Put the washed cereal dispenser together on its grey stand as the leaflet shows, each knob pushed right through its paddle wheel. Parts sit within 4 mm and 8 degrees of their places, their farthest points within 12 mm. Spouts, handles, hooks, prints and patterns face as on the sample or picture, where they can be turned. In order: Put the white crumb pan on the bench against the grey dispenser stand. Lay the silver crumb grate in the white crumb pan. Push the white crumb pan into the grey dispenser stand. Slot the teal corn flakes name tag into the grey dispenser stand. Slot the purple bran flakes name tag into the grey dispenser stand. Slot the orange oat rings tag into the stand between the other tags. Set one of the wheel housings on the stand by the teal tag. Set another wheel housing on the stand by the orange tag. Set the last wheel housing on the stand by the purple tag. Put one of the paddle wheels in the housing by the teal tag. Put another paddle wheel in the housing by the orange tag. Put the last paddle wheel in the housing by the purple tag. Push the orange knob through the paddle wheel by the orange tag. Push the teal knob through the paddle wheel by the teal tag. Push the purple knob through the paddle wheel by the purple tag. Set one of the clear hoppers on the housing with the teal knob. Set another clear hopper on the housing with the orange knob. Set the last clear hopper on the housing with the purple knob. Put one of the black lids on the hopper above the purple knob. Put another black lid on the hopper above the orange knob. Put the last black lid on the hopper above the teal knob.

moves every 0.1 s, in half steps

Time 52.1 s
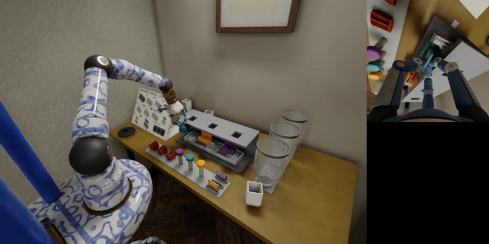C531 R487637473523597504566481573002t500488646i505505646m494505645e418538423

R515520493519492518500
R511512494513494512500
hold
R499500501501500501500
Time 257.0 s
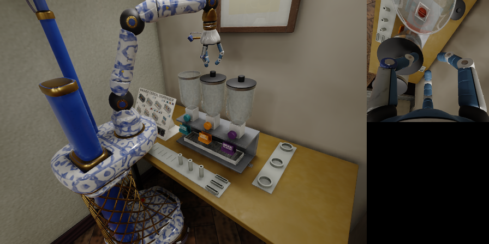C531 R529557484502600509568492573045t500470647i526515646m474515647e449506460

R517554593497500500500
R514560587497500500500
R511564585
R507570580500500500500
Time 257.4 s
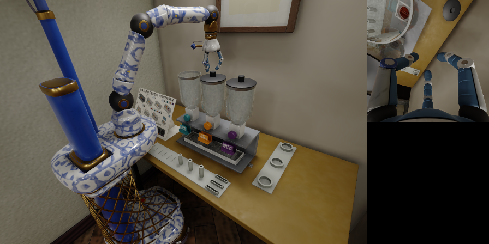C531 R532570504501600507568494573045t500470647i526515646m474515647e456510469

R500576574499500501500
R488582566
R479586560499500499500
R474588555
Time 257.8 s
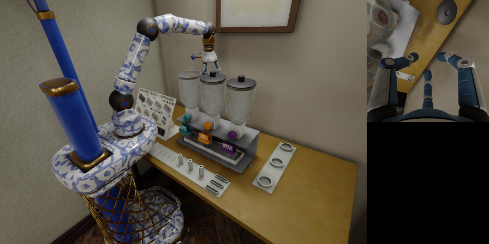C531 R530588518500600505568496573045t500470647i526515646m474515647e459515476

R472590551499500499500
R471590549
R471590549499500499500
R472590548497500500500
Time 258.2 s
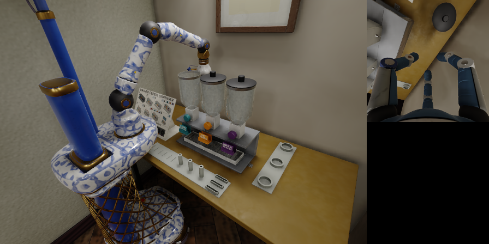C531 R525606528501600504568496573045t500470647i526515646m474515647e460519484

R473590549
R473590549
R475590548500500500500
R473592546499500499500
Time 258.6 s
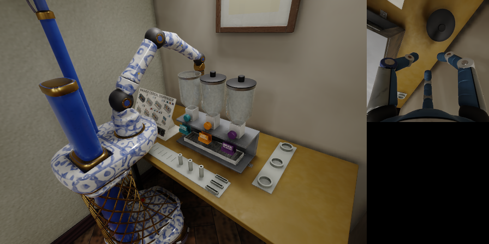C531 R518628540500600502568498573045t500470647i526515646m474515647e463527493

R475594548
R475592548497500500500
R476590543
R479586540
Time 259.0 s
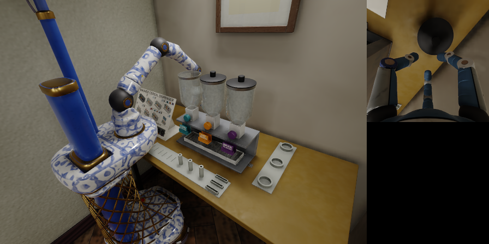C531 R513649550500600500568500574045t500470647i526515646m474515647e465539504

R480576536
R487556526500500500500
R492534514
R497514506
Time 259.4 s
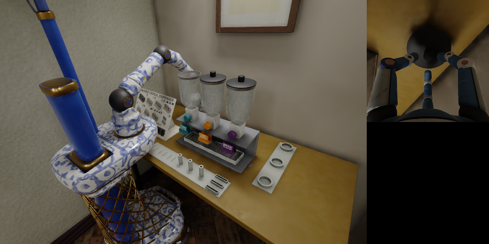C531 R510662556500600499568500574045t500470647i526515646m474515647e466548510

hold
hold
hold
hold
R500500500
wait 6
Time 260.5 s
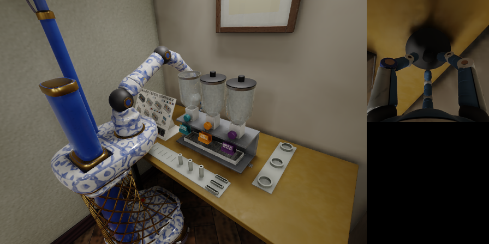C531 R510662557500600500568500574045t500470647i526515646m474515647e466549510

R499514501t500506500i496498500m505497500
R499530501
R499536501t500506500i496498500
R500532500t500506500i496498500m505497500
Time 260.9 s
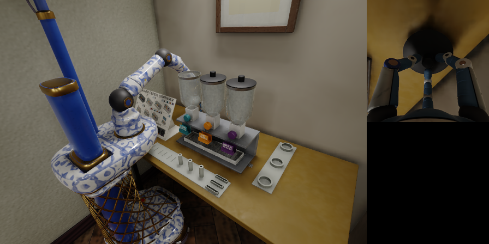C531 R510668557500600499568500574035t500475647i523513646m478513647e467552511

R500518500t500506500i496498500m505497500
Rt500506500i496498500m505497500
Rt500506500i496497500m505497500
Rt500501500i496497500m501499500
Rt500500499i498499500
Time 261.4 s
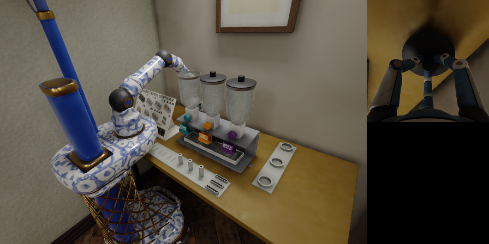C531 R510670557500600500568500574025t500481647i518511647m482511648e467554512

Rt500508496i493496496m509494495
Rt500514493i486492492m517490491
Rt500514494
hold
hold
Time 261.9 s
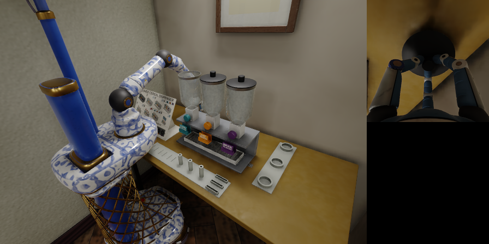C531 R510670557500600500568500574022t500483646i517510646m484510647e467554512

Rm515490492
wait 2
R500482500
R500460497
R498432490
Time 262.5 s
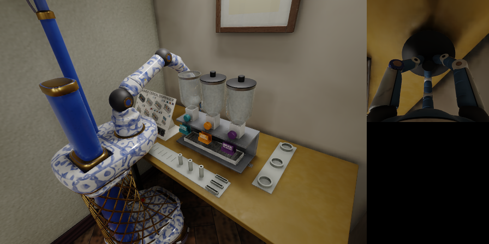C531 R510666557500600500568500574022t500483646i517510646m484510647e467551511

R497410483i486492492m516489491
R495398476t500514493i484491491m518488489
R496396472t500516493i482489490m520487488
R496398469t500517492i481489489m521487487
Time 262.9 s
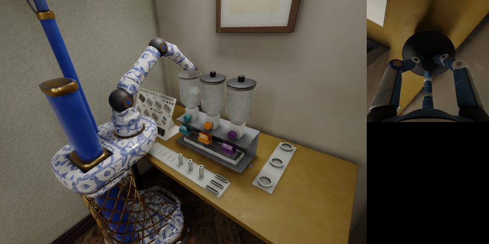C531 R509645552501600500568499574021t500483646i517510646m484510647e462536504

R493400469
R493398469
R493398469
R496400469
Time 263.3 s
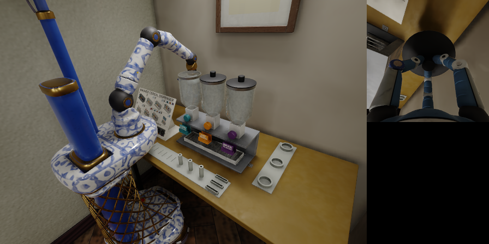C531 R507624545501600500568499574021t500483646i517510646m484510647e456522494

R496398469
R493398469
R493398469
R493400469
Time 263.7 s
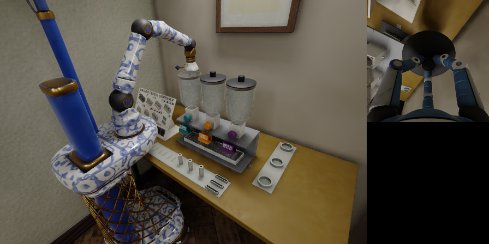C531 R506601539501600500568499573021t500483646i517510646m484510647e450514485

R493400469
R495398468
R495400468
R495400465497500500500
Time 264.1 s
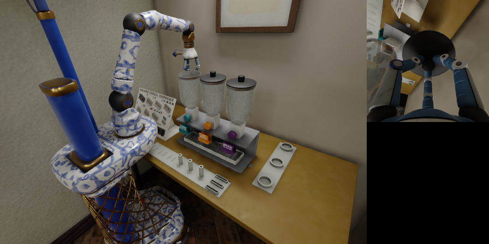C531 R505580532501600500568499573021t500483646i517510646m484510647e444508477

R495402465
R494408456
R495416444
R497434427
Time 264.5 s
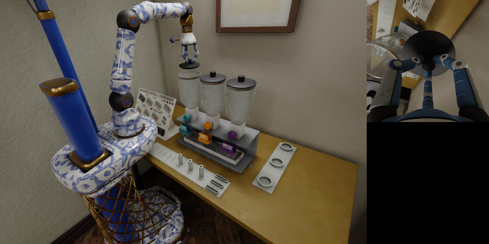C531 R503560521501600500568500573021t500483646i517510646m484510647e440505470

R498456414
R498478402
R498494400500500500500
R498508405
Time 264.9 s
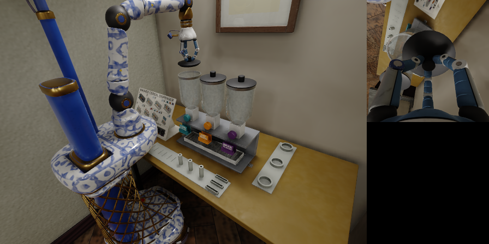C531 R503554504501600500568500573021t500483646i517510646m484510647e433501460

R500516418
R502516442
R500512465
hold
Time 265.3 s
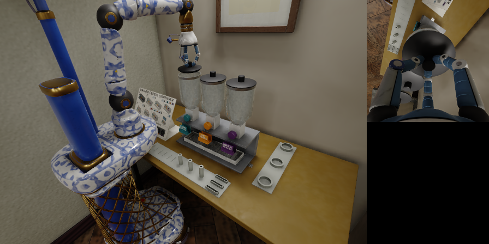C531 R503557488501600500568500573021t500483646i517510646m484510647e428500454

R500500497
R500500500
R500500500
hold
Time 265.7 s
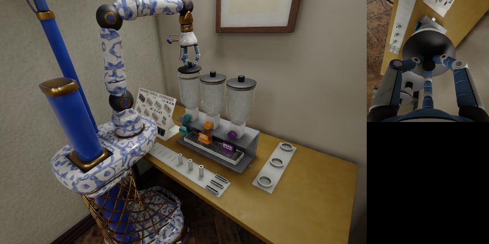C531 R502558487501600500568500573021t500483646i517510646m484510647e428500454

hold
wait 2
R499510499
R497522500499498501500
R497526500
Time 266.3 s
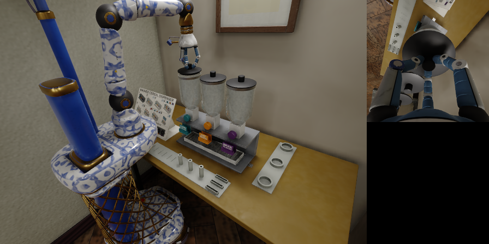C531 R502559487500600500568500574021t500483646i517510646m484510647e428500454

R500526500
R500520500m520486487
R500516500
hold
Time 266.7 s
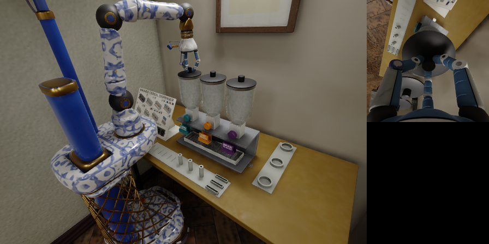C531 R502564487500600499567501574021t500483646i517510646m484510646e428500454

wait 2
R500504500t500508497i490494496m510493495
R500500500t500501500i499500500m501500500
R501498499t500499500i501500500m499500500
R501496499t500498500i501501500m499500500
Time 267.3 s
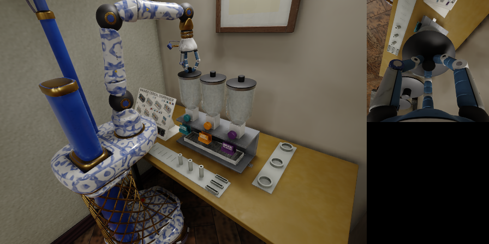C531 R502564487500600499567501574023t500482647i518511646m483510647e428500454

Rt500498499i501501499m499500499
Rt500498499i502501499m498501499
Rt500494500i505503500m495503500
Ri505503500
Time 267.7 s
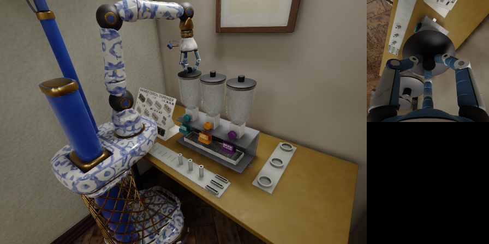C531 R502564487500600499567501574030t500478646i521512646m480511646e428500454

Ri503502501
Rt500498500i500500501
R500498500t500497500i501500501m498501500
R500484500t500491500i506503500m493504500
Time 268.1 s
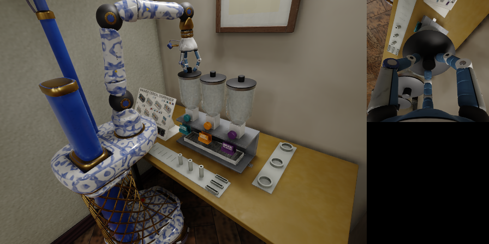C531 R502563487500600499567501574039t500473647i524514647m477514647e428500454

R499464501t500488500i509505500m490506500
R486440509
R471426519m495503500
R447440533
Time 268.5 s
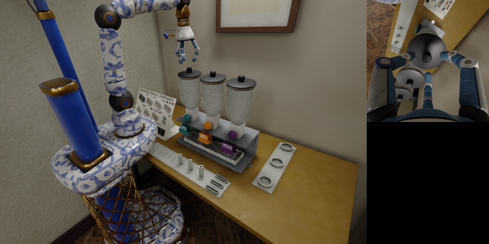C531 R498550490500600499567500574059t500462647i532519647m468519647e427500454

R425462548
R414476554
R414480554
R421482549
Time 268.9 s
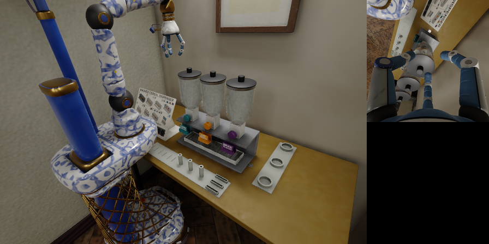C531 R480545502501600499567500574060t500462647i532519647m467519647e420499450

R432484543
R452488531
R471494519
R486498509
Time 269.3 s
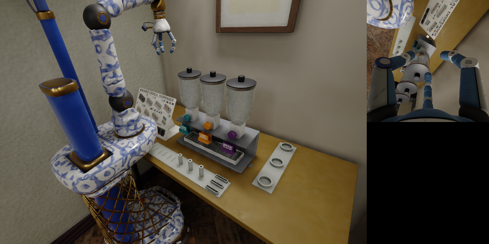C531 R471543507501600499567501574060t500462647i532519647m467519647e418499449

hold
hold
hold
hold
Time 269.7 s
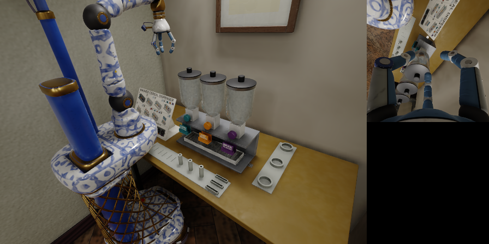C531 R470542508500600499567501574060t500462647i532519647m467519647e418499449

hold
hold
hold
hold
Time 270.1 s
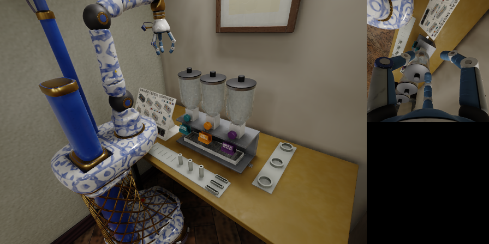C531 R470543508500600499567501574060t500462647i532519647m467519647e418499449

hold
hold
hold
hold
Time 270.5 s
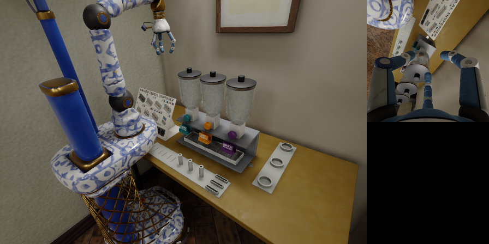C531 R470543508500600499567501574060t500462647i532519647m467519647e418499449

done
